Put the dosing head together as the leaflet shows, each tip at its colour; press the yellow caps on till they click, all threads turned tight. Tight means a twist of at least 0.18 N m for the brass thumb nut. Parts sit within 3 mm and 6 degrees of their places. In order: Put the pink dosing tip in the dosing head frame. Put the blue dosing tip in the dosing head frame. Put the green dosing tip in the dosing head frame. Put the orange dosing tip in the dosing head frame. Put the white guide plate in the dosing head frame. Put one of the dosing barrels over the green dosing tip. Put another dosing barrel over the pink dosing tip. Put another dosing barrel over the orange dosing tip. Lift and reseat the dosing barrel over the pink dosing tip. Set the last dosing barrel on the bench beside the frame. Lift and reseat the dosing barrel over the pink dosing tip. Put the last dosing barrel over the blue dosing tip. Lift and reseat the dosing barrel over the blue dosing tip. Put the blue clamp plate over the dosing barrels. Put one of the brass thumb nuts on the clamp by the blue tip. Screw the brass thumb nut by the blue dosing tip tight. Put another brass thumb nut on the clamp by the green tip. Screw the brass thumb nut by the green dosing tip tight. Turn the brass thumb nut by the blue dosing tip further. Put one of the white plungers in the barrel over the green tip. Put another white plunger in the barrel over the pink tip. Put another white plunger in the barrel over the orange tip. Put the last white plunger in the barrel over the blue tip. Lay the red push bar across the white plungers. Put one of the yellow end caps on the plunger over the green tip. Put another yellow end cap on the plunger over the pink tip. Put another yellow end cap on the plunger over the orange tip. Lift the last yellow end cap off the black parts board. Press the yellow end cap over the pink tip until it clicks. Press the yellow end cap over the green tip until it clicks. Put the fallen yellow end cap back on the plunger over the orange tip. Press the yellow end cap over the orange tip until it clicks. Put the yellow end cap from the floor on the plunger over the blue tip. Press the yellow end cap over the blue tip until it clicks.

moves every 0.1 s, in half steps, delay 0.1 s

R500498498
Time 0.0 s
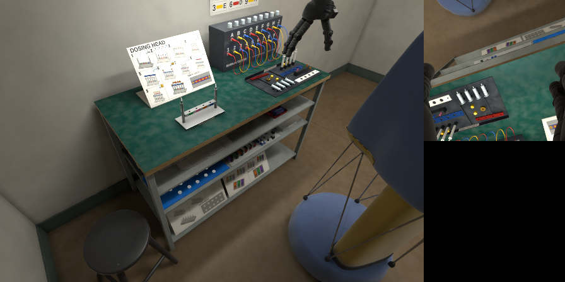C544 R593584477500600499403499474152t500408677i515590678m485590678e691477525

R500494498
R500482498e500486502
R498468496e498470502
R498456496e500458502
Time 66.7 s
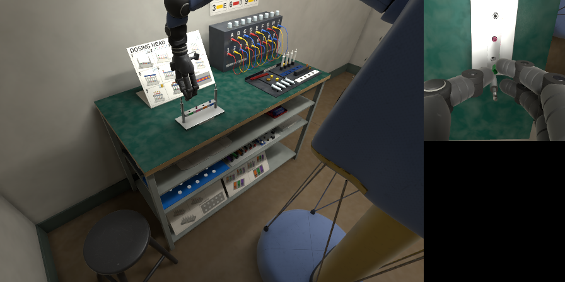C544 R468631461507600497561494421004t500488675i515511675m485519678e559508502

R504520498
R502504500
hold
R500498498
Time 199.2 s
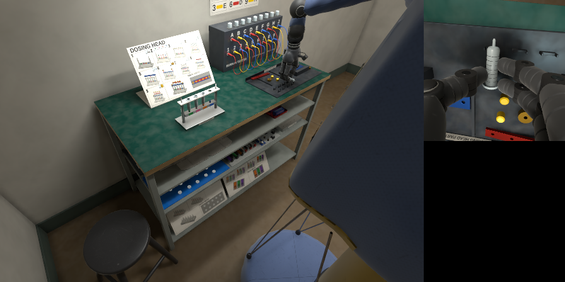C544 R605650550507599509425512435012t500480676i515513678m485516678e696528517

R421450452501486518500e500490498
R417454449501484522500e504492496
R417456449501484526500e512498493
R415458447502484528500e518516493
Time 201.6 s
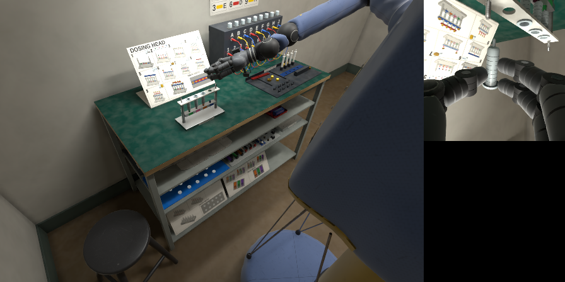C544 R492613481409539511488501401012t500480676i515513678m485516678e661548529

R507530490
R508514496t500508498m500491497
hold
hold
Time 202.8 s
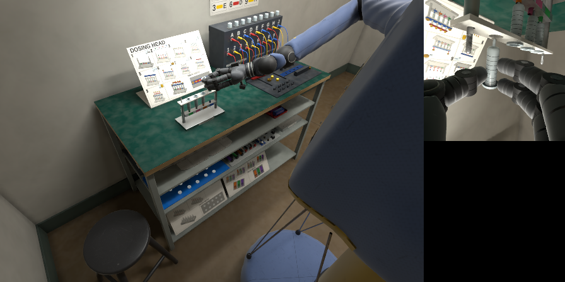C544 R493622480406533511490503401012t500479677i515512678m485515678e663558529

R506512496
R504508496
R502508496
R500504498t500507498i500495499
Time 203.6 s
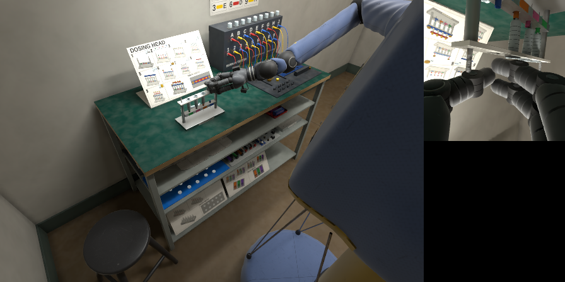C544 R494626480406533511490503401000t500488675i515506677m485507677e663560528

Rt500504500
Rt500502499i500498499m500497499
Rt500505498i500495498m500495498
Rt500508496i500492497m500492497
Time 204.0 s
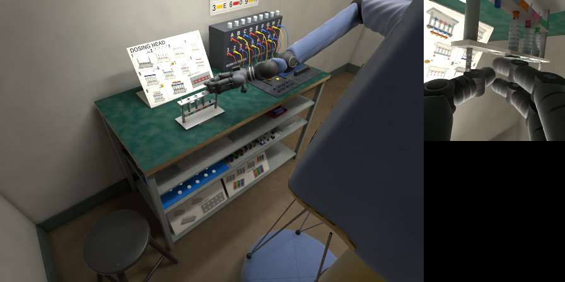C544 R494626480406533511490503401000t500490676i515506678m485506678e663560528

hold
Rt500505498i500496498m500496498
Rt500499500i500501500m500501500
hold
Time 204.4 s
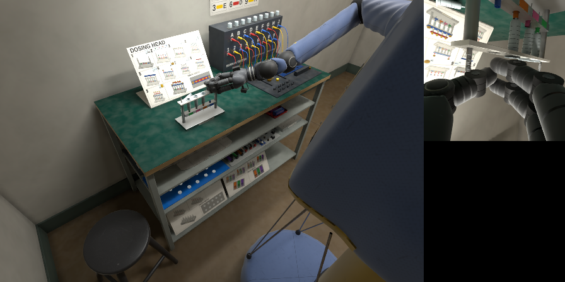C544 R494626480406533511490503401000t500492675i515504677m485504677e663560528

hold
Rt500501500
Rm500499500
hold
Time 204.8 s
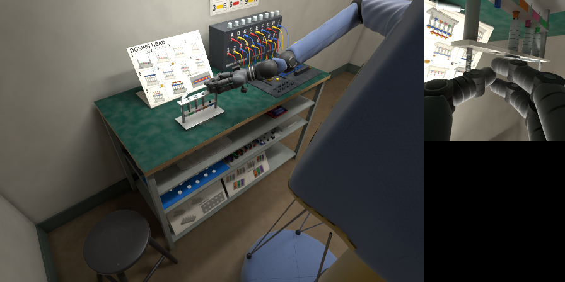C544 R494626480406533511490503401000t500491676i515505677m485505677e663560528

R500496498
R500490498
R500484496
R500480496
R500484498
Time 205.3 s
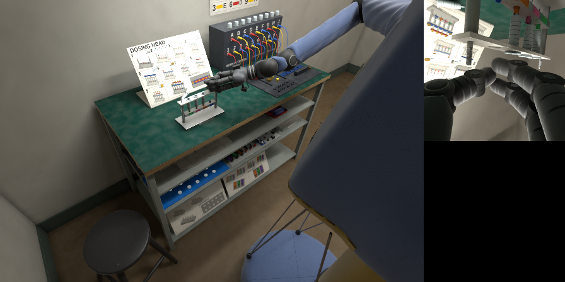C544 R494623480406533511490503401000t500491676i515505677m485505678e664559528

hold
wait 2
Rt500493503i500508503m500508503
Rt500474509i500521507m500521507
Rt500445509i500563507m500563507
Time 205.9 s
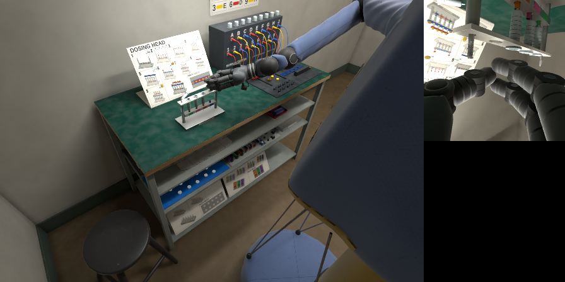C544 R494622480406533511490503401000t500487677i515509679m485508679e664558528

Rt500433500i500570500m500570500
Rt500450495i500553496m500553496
Rt500471493i500527494m500527494
Rt500484495i500516495m500517495
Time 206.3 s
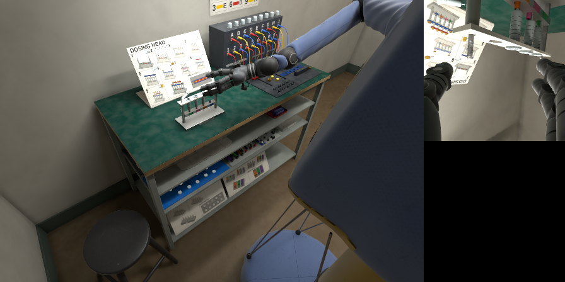C544 R494622480406533511490503401135t500420681i515578683m485578683e664558528

hold
R498496496t500498497i500504497m500504497
R494490492505498490500t500510499i500492499m500491499
R491484489509496478500t500511499i500490499m500489499
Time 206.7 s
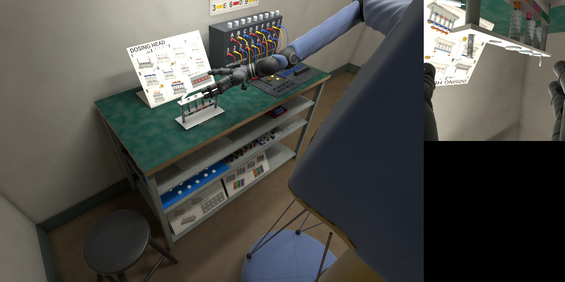C544 R494622480406534511490504401152t500410677i515588679m485588679e663556529

R485482487512494473500t500512499i500490499m500490499
R485484487512492469500t500508499i500490499m500490499e437400509
R485486489512490465500t500507500i500489500m500489500
R487488489512490463500t500505500i500488500m500488500
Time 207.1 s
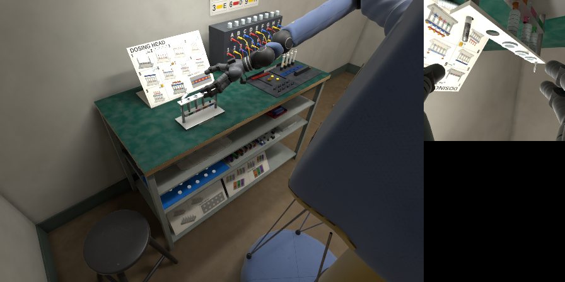C544 R491620477414551509497514401125t500425676i515573678m485573678e650537531

R487488489512490465500t500506500i500487500m500488500
R486488491512488465500t500507500i500488500m500488500
R486490491512488463500t500508500i500488500m500488500e411404481
R485490489510488464500t500508500i500488500m500488500e409410475
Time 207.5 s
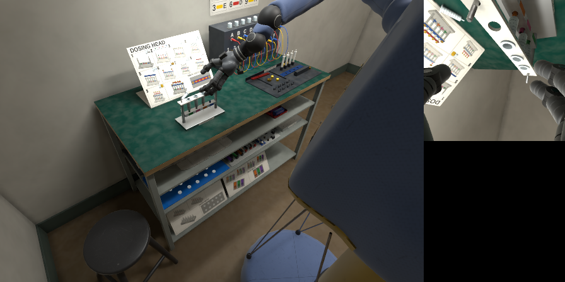C544 R488618476429570507511521403103t500432677i515558678m485558678e631517528

R485490489508486464500t500508500i500488497m500488497
R485490489508486464500t500509500i500488492m500488492
R487492489508484464500t500510500i500487486m500487486
R485492487506484466500t500510500i500488485m500488485
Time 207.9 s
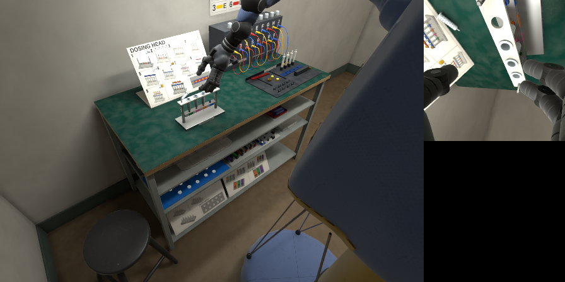C544 R486617474448585506527523406077t500443677i515542673m485542673e613501522

R485492487504484466500t500511495i500489490m500489490
R483492487504484466500t500512489i500490495m500490495e416456461
R483492487504482468500t500512485i500490499m500490499e418460459
R483492487502482468500t500512487i500495500m500495500
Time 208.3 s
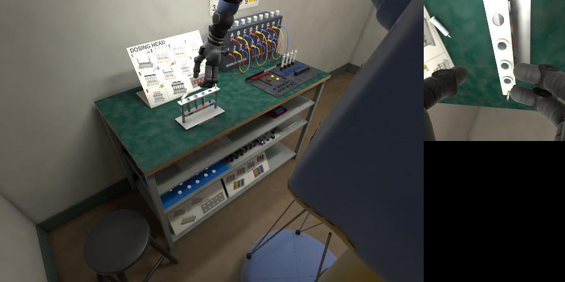C544 R483617472470595503544517412048t500458669i515528660m485528660e596491513

R483496487502482468500t500509492i500495500m500495500
R481498487502482468500t500507497i500496500m500496500
R483502487500484472500t500506499i500496500m500496500
R487508489499490480500t500505500
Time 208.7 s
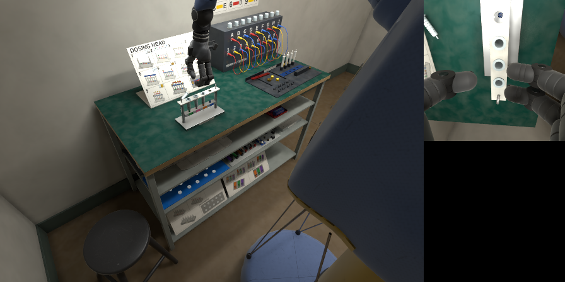C544 R479616469493600501559505419030t500469659i515522660m485522660e578487504

R494508494501494490500t500508500
R498502496500498496500t500505500
Rt500500499
Rt500500499i500498499m500498499
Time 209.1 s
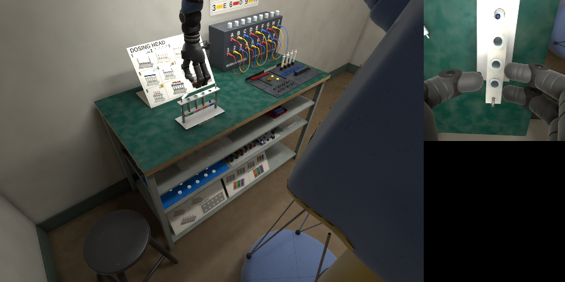C544 R478618468500600500562500421021t500477659i515520660m485520660e573487502

R500500496i500499500m500499500
R500518494t500503499i500498499m500498499
R500538492t500503500i500501500m500501500
R500548492t500502501e484530505
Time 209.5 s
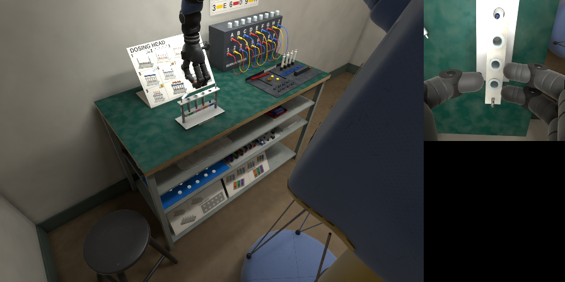C544 R478621468500600500562500421019t500477658i515519660m485519660e572490502

R500548496
R500538496
R502528496
R500516496
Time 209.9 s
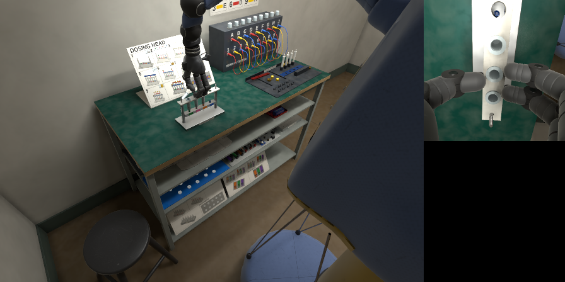C544 R478631467500600500562499421019t500478659i515520660m485520660e569496503

R500508496
R500504498
R500500498
hold
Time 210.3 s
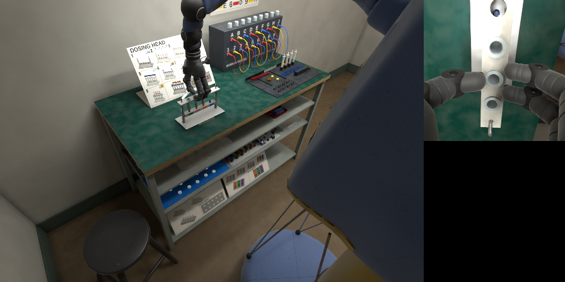C544 R478633468500600500562500421019t500478658i515520660m485520660e569497503

hold
Rt500505500i500496500m500495500
hold
Ri500496500
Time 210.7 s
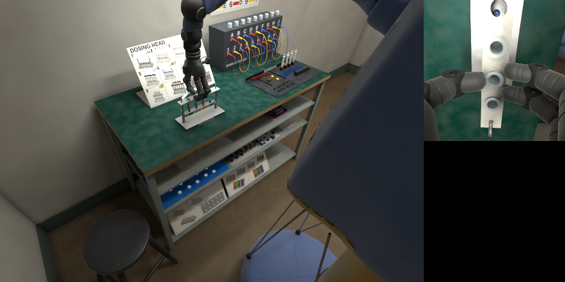C544 R478633468500600500562500421016t500480659i515519660m485518660e569497503

Rt500499499i500495500m500495500
Rm500495500
Ri500496500m500495500
Ri500495500m500501500
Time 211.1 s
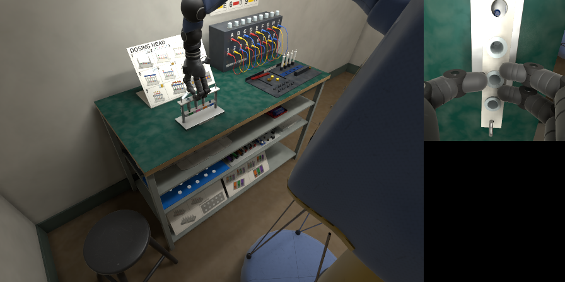C544 R478633467500600500562500421012t500479659i515514660m485513660e569497503

hold
Rt500503499i500500499m500499499
Rt500504499i500500499m500497499
hold
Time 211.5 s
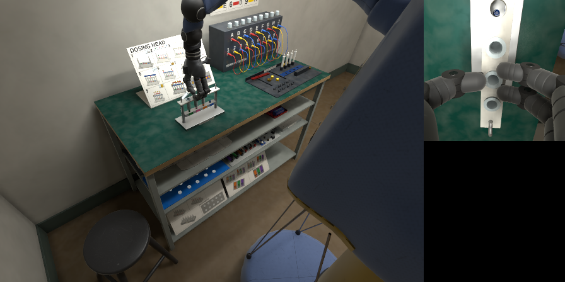C544 R479633468500600500562500421011t500479659i515512660m485514660e569497504

hold
R500496496i500498499
R500492496t500504498
R500484498
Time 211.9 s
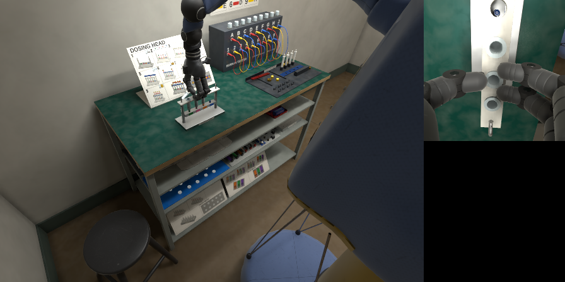C544 R479633467500600500562500421011t500480659i515512660m485514660e569496503

R500476498
R500468496
R500462496
R500456496e508474492
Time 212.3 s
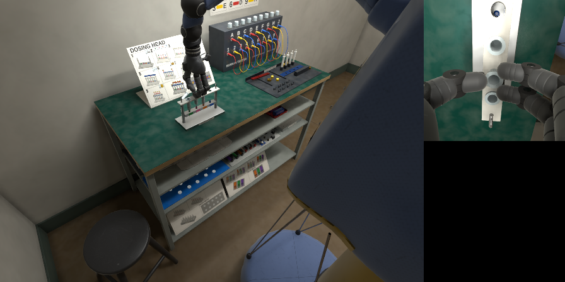C544 R478628467500600500562500421011t500480659i515512660m485514661e571493503

R500456496
R500460498
R500466498
R500478498
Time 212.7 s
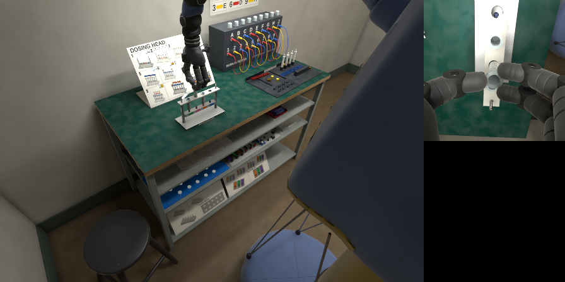C544 R479619467500600500562500421011t500480659i515512660m485514661e573487501

R500488496
R505494490
R511496481
R524496467
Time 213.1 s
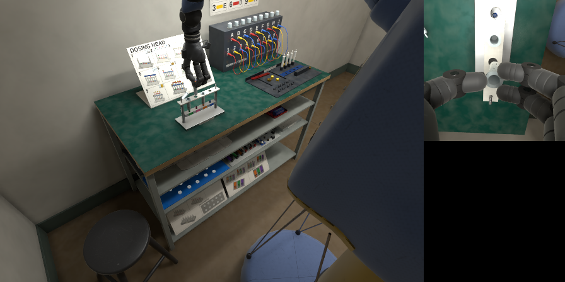C544 R479617466500600500562500421011t500480659i515512660m485514661e574487501

R532496456
R539498448e510494503
R543498444m500496498e508492500
R539498446e506496502
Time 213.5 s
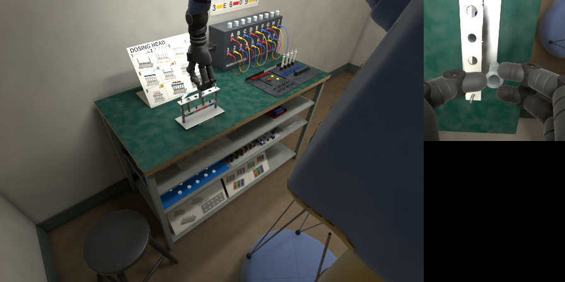C544 R487617457500600500562500421011t500480659i515512660m485514661e576485502

R533498454
R524498467
R513498481
R507498490
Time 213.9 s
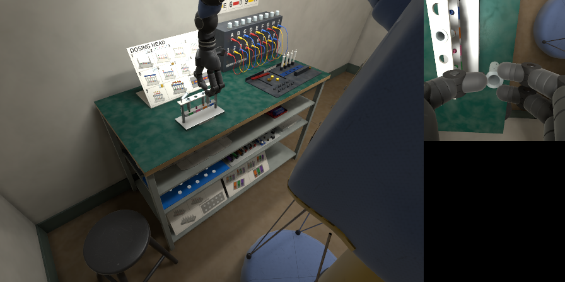C544 R493617448500600500562500421011t500480659i515512660m485514660e577484502

R502498494
hold
hold
R494498506
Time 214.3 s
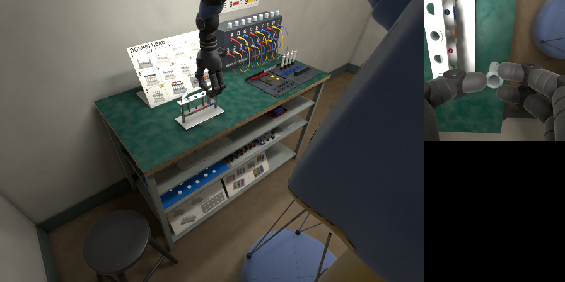C544 R494617448500600500562500421011t500480659i515512660m485514660e577484502

R487498515
R477500527502500500500
R468498538502500502500
R461498548e498504500
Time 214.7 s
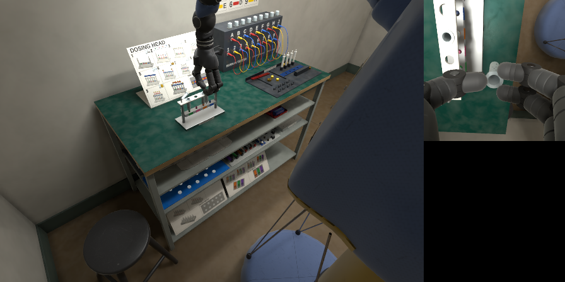C544 R489617454500600500562500421011t500480659i515512660m485514660e576485502

R459498552502500502500
R461496546
R468496540
R477498527502500502500
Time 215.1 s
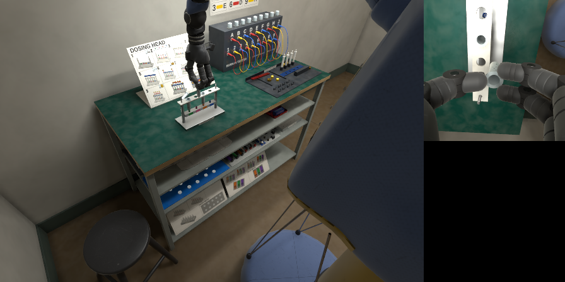C544 R481617465499600500562501421011t500480659i515512660m485514660e575486502

R485498515
hold
hold
hold
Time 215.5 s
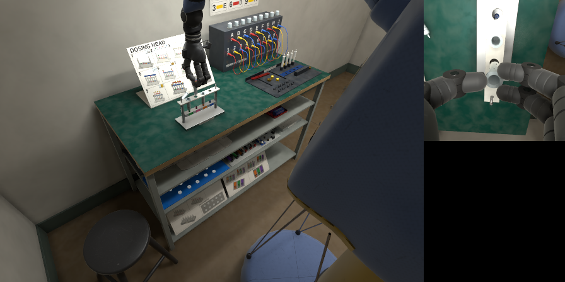C544 R479617468499600501562502422011t500480659i515512660m485514660e575487502

hold
R498498498502500500500
R498500496
R498506496
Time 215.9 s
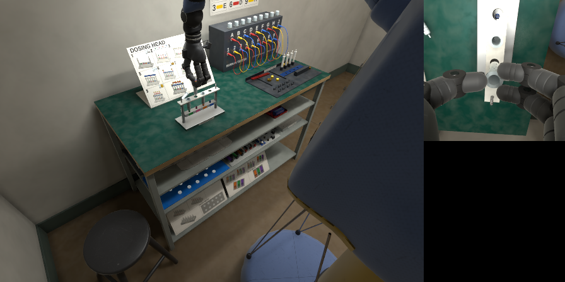C544 R479617467498600502562502422011t500480659i515512660m485514660e574487501

R500512498
R500512498
R500510498
R500508496
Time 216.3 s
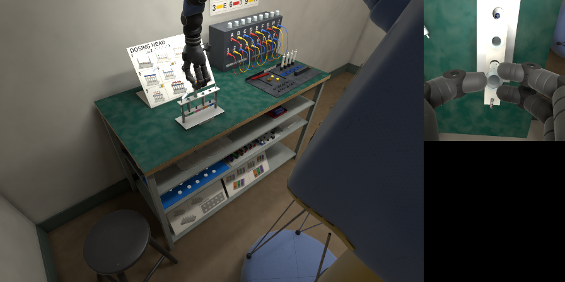C544 R479620468498600502562502422011t500480659i515512660m485514660e573488502

R500508496i500499499m500495497
R500512498
R500516498e490510499
R502526498
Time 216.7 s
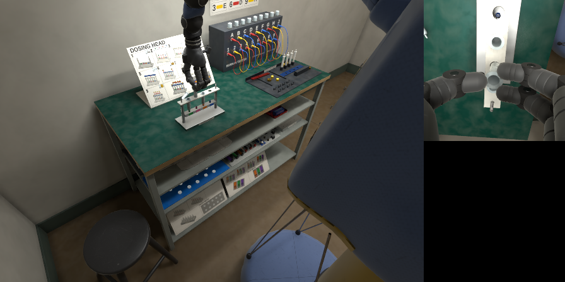C544 R479622468498600502562503422010t500480658i515512659m485514659e573489502

R502538496t500503500i500499500
R500544498m500497500
R498526498m500496499
R502514496
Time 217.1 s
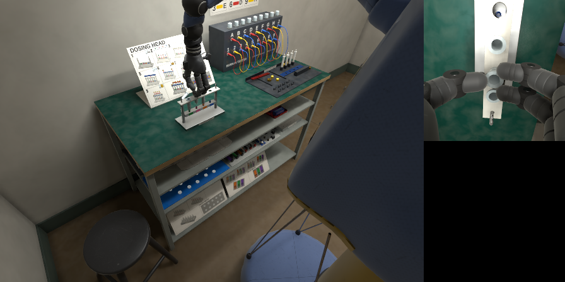C544 R478630468499600502562502421010t500480659i515512660m485513660e570494503

R502506496502500500500m500497499
R500502496
hold
Rt500503498m500496498
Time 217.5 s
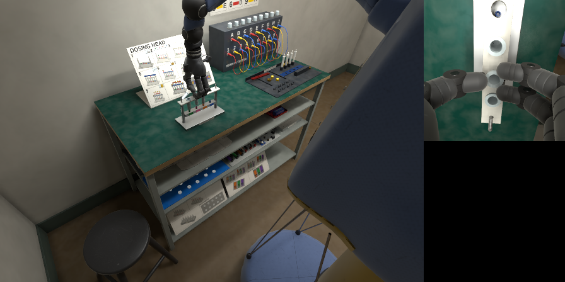C544 R479631468499600502562503421010t500480659i515512660m485513660e570495503

R500498498
hold
R500498498
R500500498
hold
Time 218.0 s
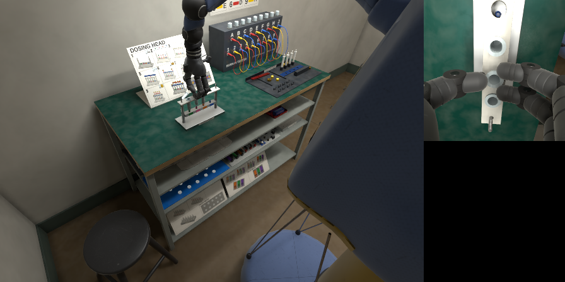C544 R479631468499600502562503422010t500480658i515512660m485513660e570495503

R500500498
R502502498
hold
R500502498
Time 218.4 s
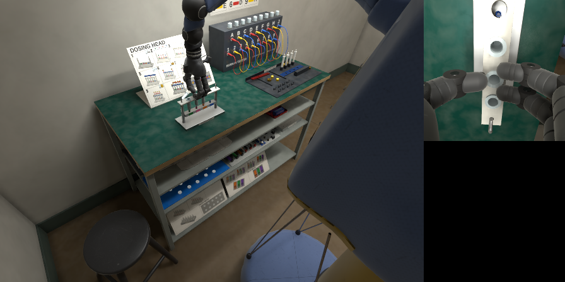C544 R479632468499600502562503422010t500480658i515512660m485513660e570495503

R500496498
hold
hold
hold
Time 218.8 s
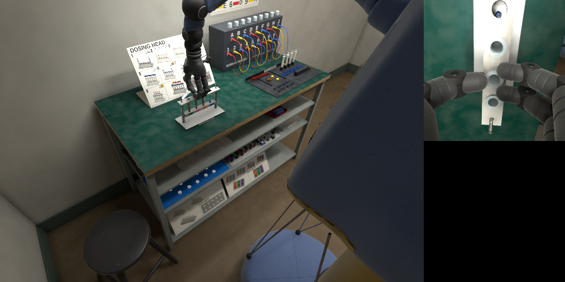C544 R479632468499600502562503422010t500480658i515512660m485513660e570495503

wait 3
R500494496
R500488496m500495498
R500482496
R500476498
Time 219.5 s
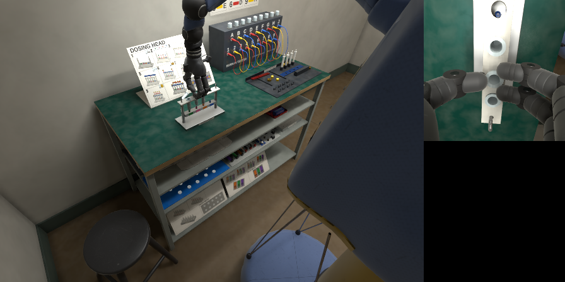C544 R479630468499600502562503421010t500480658i515512660m485513660e570494503

R498474498
R498476498
R500480496
R500484496i500500501
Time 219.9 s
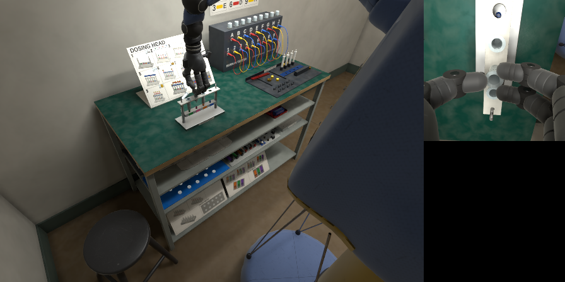C544 R479625468498600502562503422010t500480658i515512660m485513660e571492503

R500490498
R500494498
Rt500503499i500499499
hold
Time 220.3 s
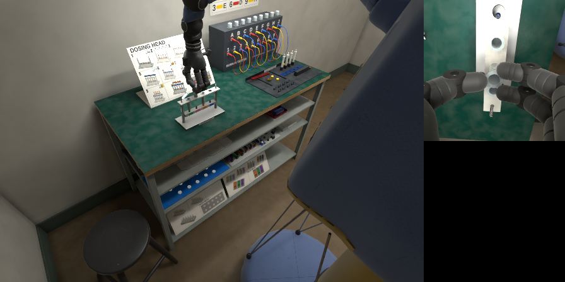C544 R479624468499600502562503422010t500480658i515512660m485513660e572491502

hold
R500500498t500502499i500501500m500497499
R500504496498500498500
R498506496
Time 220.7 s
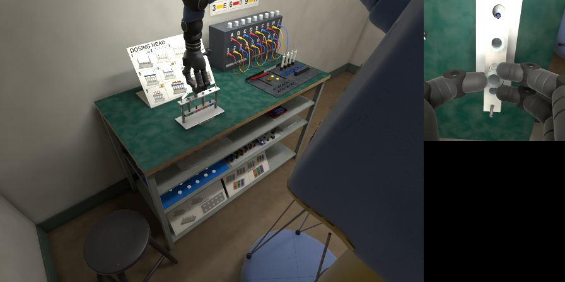C544 R479625468499600502562502421010t500480659i515512660m485513660e571492503

R498508498m500497498
R500510496i500499499
R500510496
R500508496
